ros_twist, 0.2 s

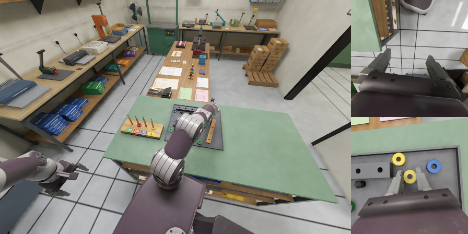R 19 -822 25, 20 -53 -82, -93 -37 1, 35. L 434 13 213, 0 0 -100, -11 99 0, 94. Base. Head -65 50. Camera -27 -73 805, 27 -58 -77, -90 -43 0

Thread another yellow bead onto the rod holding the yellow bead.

right_twist: {linear: {x: 0.005, y: 0.008, z: 0.076}, angular: {x: 0.00, y: 0.00, z: 0.00}}
right_gripper: {position: 0.000}
left_twist: {linear: {x: 0.000, y: -0.002, z: 0.000}, angular: {x: 0.00, y: 0.00, z: 0.00}}
left_gripper: {position: 0.094}
cmd_vel: {linear: {x: 0.000, y: 0.000}, angular: {z: 0.00}}
head: {pan: 0.00, tilt: 0.00}
